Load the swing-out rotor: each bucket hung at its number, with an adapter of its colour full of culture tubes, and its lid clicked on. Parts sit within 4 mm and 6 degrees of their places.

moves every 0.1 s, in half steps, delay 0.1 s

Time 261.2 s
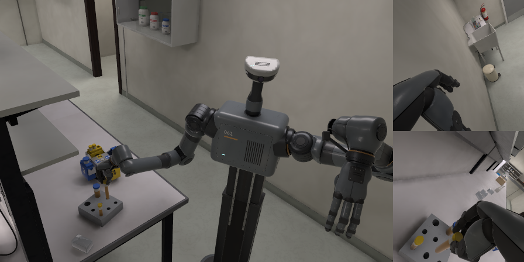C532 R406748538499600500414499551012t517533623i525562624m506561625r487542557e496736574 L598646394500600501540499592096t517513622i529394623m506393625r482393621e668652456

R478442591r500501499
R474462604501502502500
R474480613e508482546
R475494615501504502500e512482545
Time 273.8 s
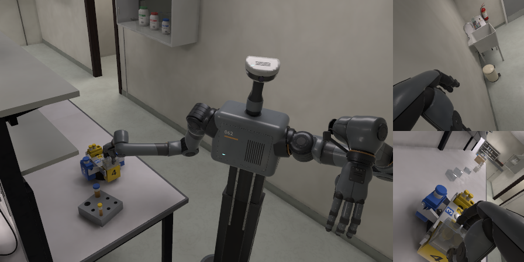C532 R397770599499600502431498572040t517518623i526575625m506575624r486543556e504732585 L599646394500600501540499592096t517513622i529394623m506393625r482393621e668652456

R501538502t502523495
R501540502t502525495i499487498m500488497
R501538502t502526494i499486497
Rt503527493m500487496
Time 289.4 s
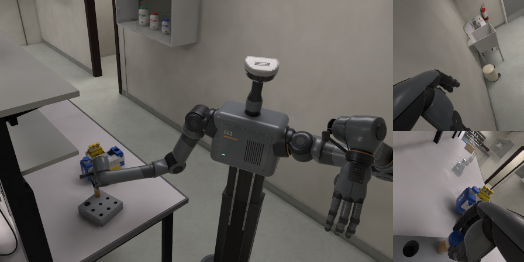C532 R388770554499600501450499587027t517523623i525566624m506567624r487541558e487737557 L597645394501600501540499592096t517513622i529394623m506393625r482393621e668652456

R495398510499502498500r500501499e471488507
R489392526499506498500r500501499e459480511
R476404551500508500500r500501499
R464432578500508500500
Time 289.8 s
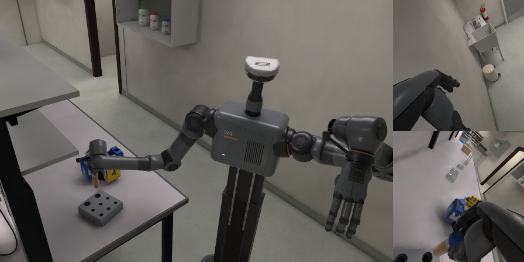C532 R384748563499600500454499589027t517523623i525566625m506567624r486542557e480733559 L598646394500600501540499592096t517513622i529394623m506393625r482393621e668652456

R457460599499510498500
R459482611499512498500t501510498m500495498
R471494616502512499500
R491498618503512501500
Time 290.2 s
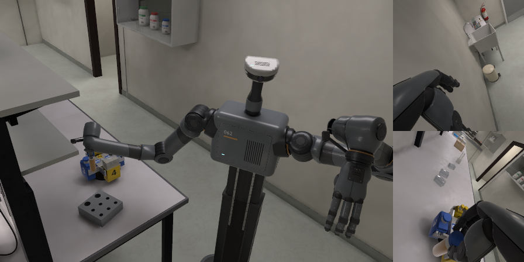C532 R377744584501600500461500592027t517523623i525566625m506567624r486542557e472727566 L597645394500600501540499592096t517513622i529394623m506393625r482393621e668652456

R511500618501512502500e509490550
R530498616501512502500e520496552
R544500614503512501500e529500547
R551500612502512499500e534502544
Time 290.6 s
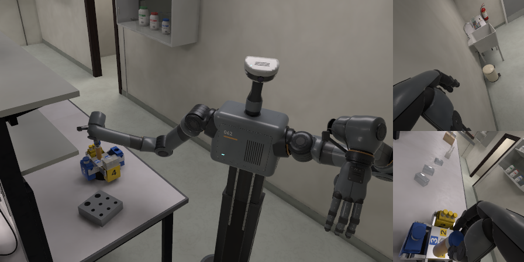C532 R382744610500600501470499595027t517523623i525566625m506567624r486542557e475726576 L598645394500600501540499592096t517513622i529394623m506393625r482393621e668652456

R555500602500510500500
R555500590500508500500
R547500571502506499500
R532498549
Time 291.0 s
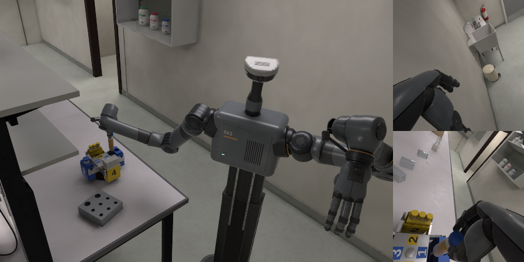C532 R395744631500600501476499597027t517523623i525566625m506567624r486542557e483726584 L598645394500600501540499592096t517513622i529394623m506393625r482393621e667652456

R519498528
hold
hold
Rt502511498
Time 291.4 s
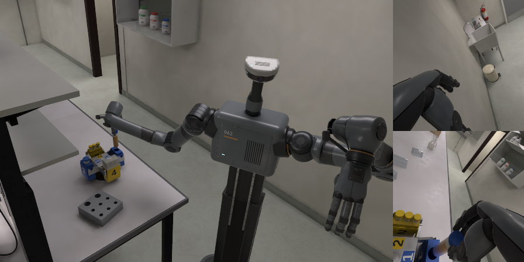C532 R396744633500600501476499597027t517523623i525566625m506567624r486542557e484726585 L598645394500600501540499592096t517513622i529394623m506393625r482393621e668652456

R500500500
R502502499
R503506497503500501500
R503516495
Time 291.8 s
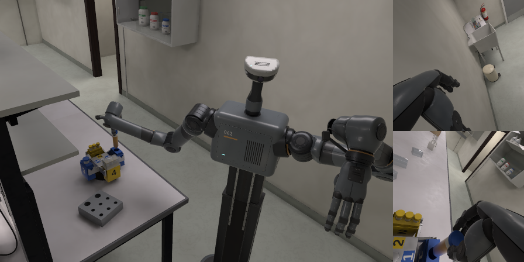C532 R396745633500600502476498597027t517523623i525567625m506567624r486542557e485727585 L598645394500600501540499592096t517513622i529394623m506393625r482393621e668652456

R501528497
R500540500
R500552500
R502556499
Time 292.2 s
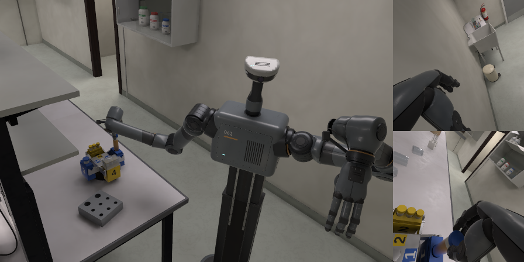C532 R396754633500600502476498597027t517523623i525567625m506567624r486542557e487729583 L598645394500600501540499592096t517513622i529394623m506393625r482393621e668652456

R502556499501500502500
R502556499
R500556500e508504498
R499544498
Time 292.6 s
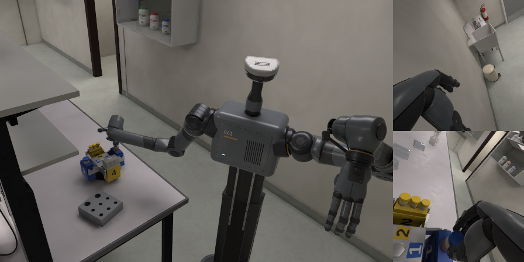C532 R396766633500600502476498597027t517523623i525567625m506567624r486542557e489730581 L598645394500600501540499592096t517513622i529394623m506393625r482393621e668652456

R500528500
R500512500
R500504500
R502502499
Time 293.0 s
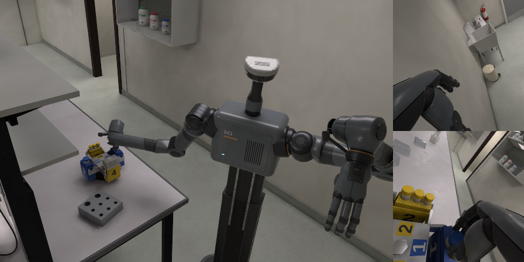C532 R396770633499600502476497597027t517523623i525567625m506567624r486542557e489731581 L598645394500600501540499592096t517513622i529394623m506393625r482393621e668652456

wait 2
R500504500t500506499i500497499m500497499
R500504500t499500500i500499500m500499500
Rt500499500i500501500m500501500
R500500500t500499500i500502500m500502500
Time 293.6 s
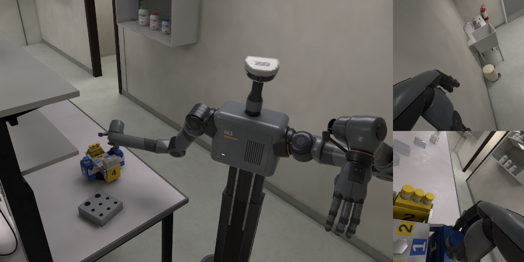C532 R397770633499600503476497597029t517521624i525567625m506567624r486542557e490731581 L598646394500600501540499592096t517513622i529394623m506393625r482393621e668652456

R500484500t500498500i500503500m500503500
R498464501500498500500t500497500i500503500m500503500
R498450501498482501500t500492500i501510500m500509500r500499504
R503448497496466499500t500488500i501514500m500514500r500498506
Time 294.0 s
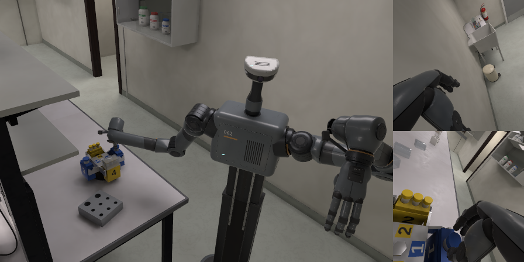C532 R396763632499600502471498596038t517518624i526573625m506573624r487542557e490730582 L597645394501600501540499592096t517513622i529394623m506393625r482393621e668652456

R508462491497468499500t500484500i502517500m500517500r500498507
R507480487497478499500i501513500m500513500r500499505
R503494491t500494500r500500504
hold
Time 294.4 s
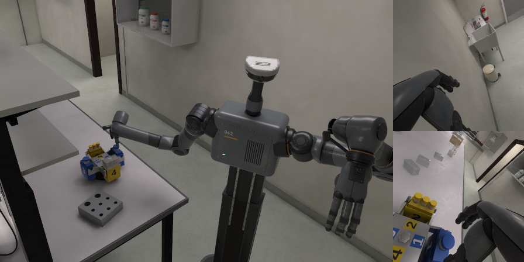C532 R398758630500600500454500589071t517503624i528590625m506590625r487540565e494730585 L598645394500600501540499592096t517513622i529394623m506393625r482393621e668652456

R497500499500500500500
hold
hold
B497500504
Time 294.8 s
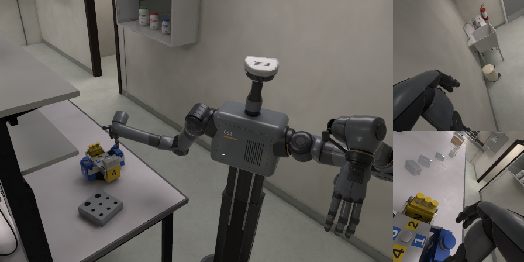C532 R397758630500600500454500589072t517502624i528591625m506591624r487540566e494730585 L597645394500600501540499592096t517513622i529394623m506393625r482393621e668652456

B493500510
B488500517
B483500524
L504498507 B478499531
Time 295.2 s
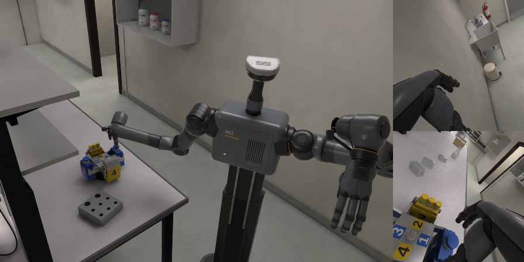C532 R395758626500600500451500587072t517502624i528591625m506591624r487540566e494730586 L606646399501600501536499593096t517513622i529394623m506393625r482393621e673652465

R503500503 L506498506 B473499538
B469499543
R501500502 B465498547
R498500501 L501498504 B461498553
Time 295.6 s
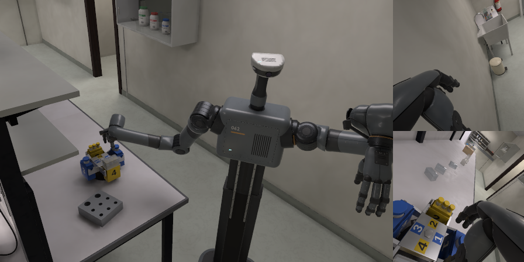C532 R390758613500600500438500578072t517503624i528591625m506591624r487540566e494730588 L633646421500600501521499598096t517513622i529394623m506393625r482393621e687652492

R498500501500498500500 B457498558
B454497562
R501502502 B450497568
B447496571
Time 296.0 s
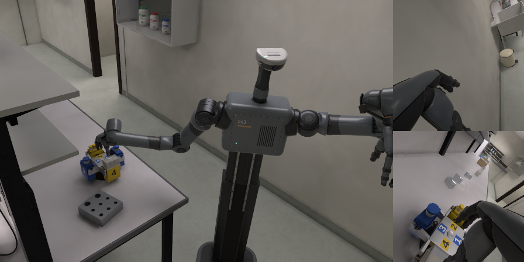C532 R387758598500600500425500566072t517503624i528591625m506591624r487540566e493731591 L659646451500600501504499600096t517513622i529394623m506393625r482393621e701652535

L499498504 B445496573
B444496576
B442496577
B441495580
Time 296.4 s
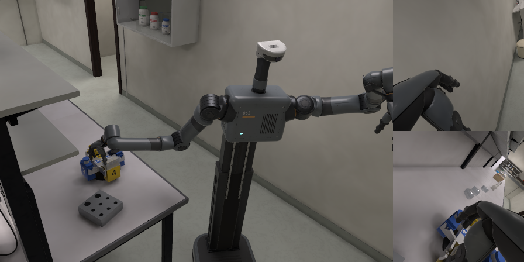C532 R387758575500600500410500544072t517503624i528591625m506591624r487540566e491731596 L688646505500600501478499597096t517513622i529394623m506393625r482393621e707652590

B439495582
B439495582
B439495580
B440495581
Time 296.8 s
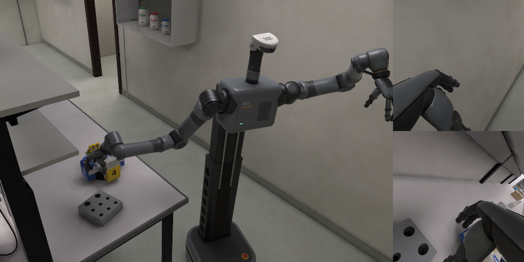C532 R392758553500600500402500519072t517503624i528591625m506591624r487540566e488731600 L702646563499600501453499588096t517513622i529394623m506393625r482393621e698652649

B440495580
B442495578
B443495576
B445495573
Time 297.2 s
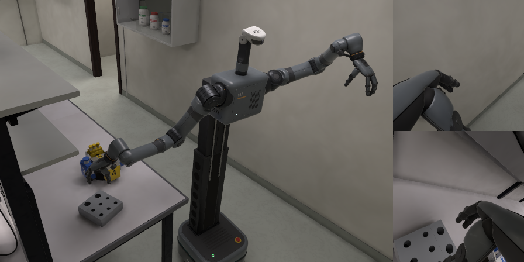C532 R401758536500600500400500498072t517503624i528591625m506591624r487540566e484731603 L701645612499600501435499576096t517513622i529394623m506393625r482393621e676652702

B447496569
B450496565
B453496562
R499502496 B457496558
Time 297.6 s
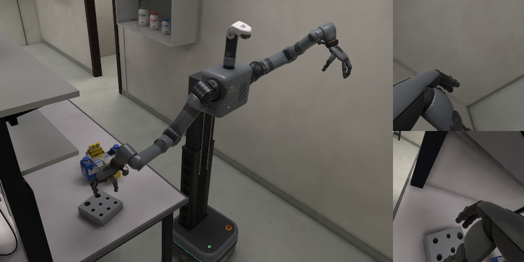C532 R413758522500600500403500476072t517503624i528591625m506591624r487540566e480731604 L690645660499600500420499561096t517513622i529394623m506393625r482393621e646652743

B461497551
L503502495 B464497544
B468498538
R499500498 L501500496 B473498532
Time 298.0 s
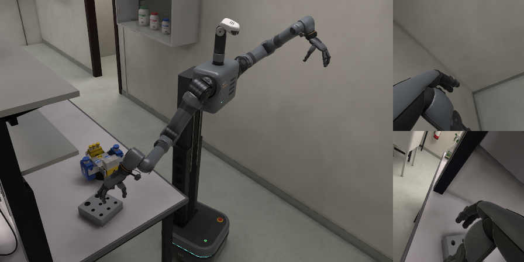C532 R424758512500600500408500461072t517503624i528591625m506591624r487540566e477731605 L676645693499600500412499547096t517513622i529394623m506393625r482393621e619652768

L501500496 B478498525
B482499519
R502502499 B487499512
R500502500 L505502494 B492499507
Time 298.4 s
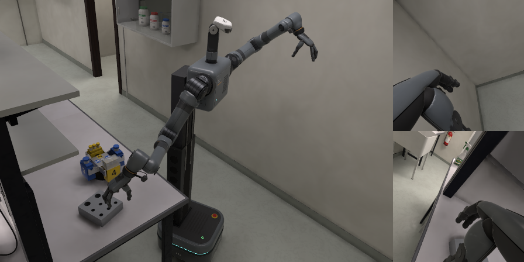C532 R428758509500600500411500455072t517503624i528591625m506591624r487540566e475730605 L666645707499600500409499541096t517513622i529394623m506393625r482393621e605652778

hold
B497499499
B491499495
B484499489
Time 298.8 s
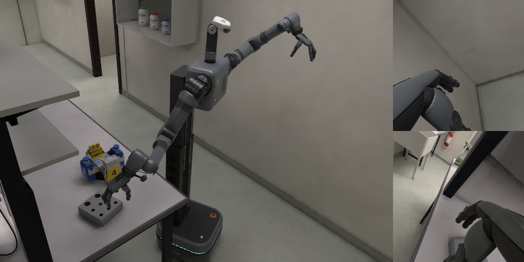C532 R427758510500600500411500454072t517503624i528591625m506591624r487540566e473730607 L666646707499600501409499541096t517513622i529394623m506393625r482393621e603652779

B477500479
R487498506499502498500 L487492506 B469500468
L488494502 B462501460
B457502454
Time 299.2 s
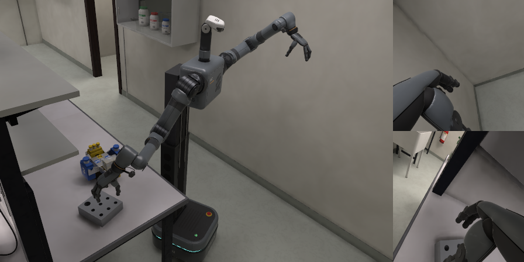C532 R406758521500600500408500460072t517502624i528591625m506591624r487540566e457730614 L654645706499600500411499545096t517513622i529394623m506393625r482393621e596652779

R496502501 L497500499 B452503450
B447504448
B442504447
L495498506 B438505446
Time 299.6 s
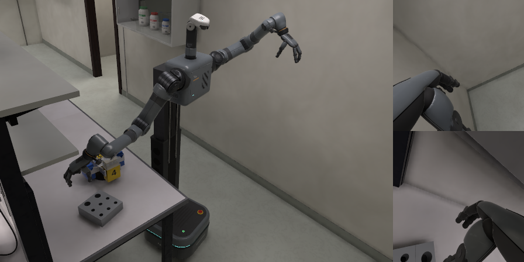C532 R364758547500600500404500473072t517503624i528591625m506591624r487540566e428730633 L636646696499600501418499557096t517513622i529394623m506393625r482393621e588652777

B435505445
B432506444
B430506445
B429506446
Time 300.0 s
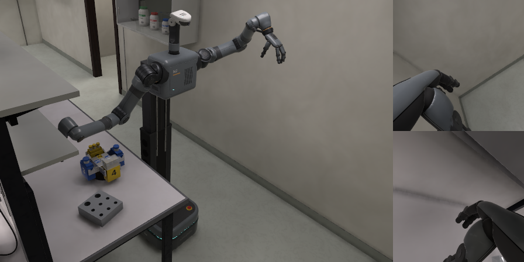C532 R316758589500600500401500490072t517503624i528591625m506591624r487540566e394730663 L609645689499600501429499570096t517513622i529394623m506393625r482393621e577652777

B429506448
B429505449
B430505451
B432505452
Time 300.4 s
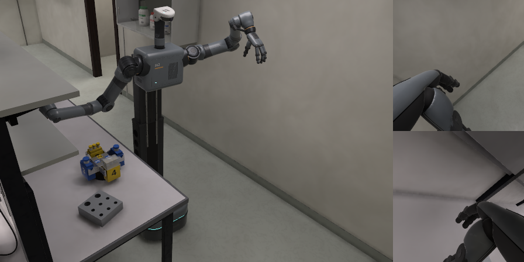C532 R276758639500600500400500506072t517503624i528591625m506591624r487540566e365730698 L582645689500600501442499581096t517513622i529394623m506393625r482393621e565652781

B435505453
B438504456
B442504460
B446503463
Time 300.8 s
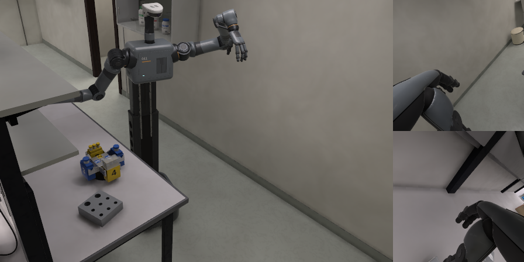C532 R248758689500600500402501521072t517503624i528591625m506591624r487540566e345730734 L557645692500600501455499589096t517513622i529394623m506393625r482393621e555652785

R504498499 B451503467
B457502473
L506502498 B463502477
B469502482
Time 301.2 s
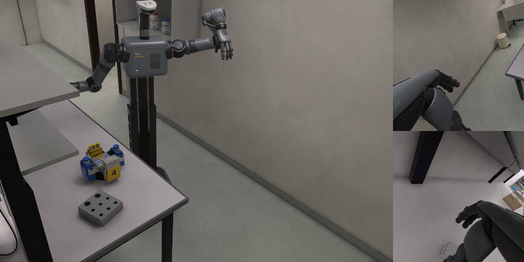C532 R232758727500600499405501532072t517503624i528591625m506591624r487540566e334730761 L540645697500600501464499593096t517513622i529394623m506393625r482393621e548652790

R504498492 B476501487
B483501495
B490501499
hold
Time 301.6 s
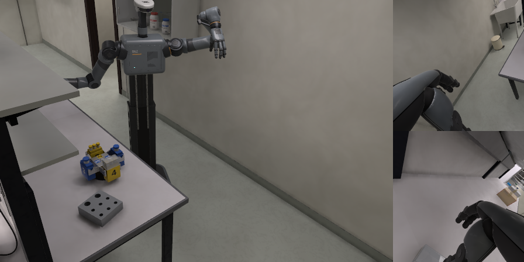C532 R228758741500600499406501535072t517503624i528591625m506591624r487540566e330730772 L535645701500600501468499595096t517513622i529394623m506393625r482393621e545652793

hold
R501500496 L503502495
hold
hold
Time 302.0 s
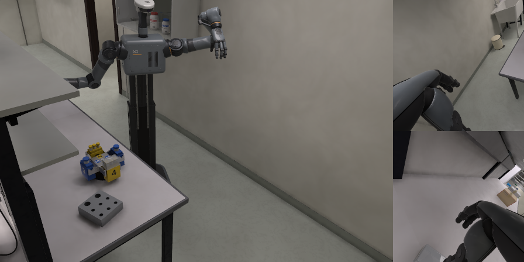C532 R229758739500600500406500535072t517503624i528591625m506591624r487540566e330730771 L536646700500600501467499594096t517513622i529394623m506393625r482393621e545652794

hold
hold
hold
hold
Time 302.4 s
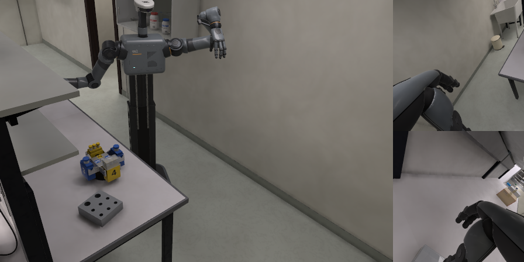C532 R228758741500600500406500535072t517503624i528591625m506591624r487540566e330730772 L535645700500600501468499595096t517513622i529394623m506393625r482393621e545652793

hold
R502516499 B500500500
R503536501
R503562503
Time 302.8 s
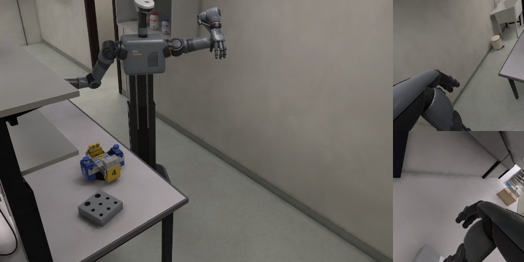C532 R229762741500600500406500535072t517503624i528591625m506591624r487540566e331731772 L535646700500600501468499595096t517513622i529394623m506393625r482393621e545652793

R505584503503500501500
R509592503503502501500
R509586503
R509566501
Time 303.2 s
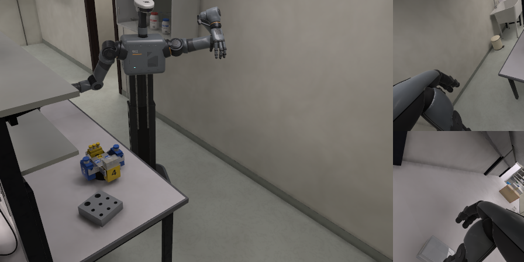C532 R230781741500600501407500536072t517503624i528591625m506591624r487540566e335733771 L535645700500600501468499595096t517513622i529394623m506393625r482393621e545652793

R507540502
R503518503
hold
R500500500
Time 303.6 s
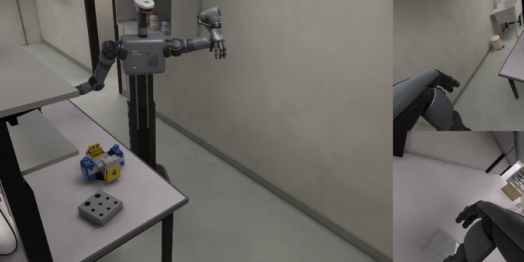C532 R231786742500600501407499536072t517503624i528591625m506591624r487540566e336734770 L535645700500600501468499595096t517513622i529394623m506393625r482393621e545652793

hold
R500502500t500502500i500498500m500497500
R507514502t500508500i499492500m500492500
R514530504503498501500t500512500i499489500m500488500
R509540503t500511500i499489500m500488500
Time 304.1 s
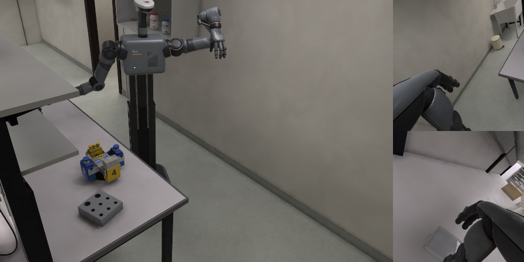C532 R232791742499600502406499535053t517512624i527582625m506581625r487540566e338735770 L535645700500600501468499595096t517513622i529394623m506393625r482393621e545652793

R503542501t500510500i499489500m500488500
R500532500t500509500i500495500m500495500
R500520500t500498500i499495500m500501500
R502514499t501509499i500496499m500495499r500500499
